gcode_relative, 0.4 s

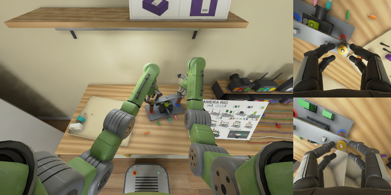R 605 -277 1017, -1 -1 -100, 65 -76 0, 34, tips 18 -25 146, 18 26 147, -18 25 147, -18 -25 147. L 549 -34 1015, -3 -4 -100, -64 77 -2, 35, tips 18 26 147, 18 -25 146, -18 -27 147, -18 28 147. Base. Head 0 52. Camera 110 0 1610, 61 0 -79, 0 -100 0

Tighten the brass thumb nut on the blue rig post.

T1 G91 G1 X-0.5 Y0.4 Z0.4 A0.0 B0.0 C0.0 S34.2
T2 G91 G1 X-0.4 Y0.1 Z0.1 A0.0 B0.0 C0.0 S0.0
T2 M100 (thumb) 0.1 -18.5 -5.9
T2 M100 (index) 0.0 33.5 -10.2
T2 M100 (middle) 0.0 27.7 -10.1
T2 M100 (ring) 0.0 -26.5 -9.9
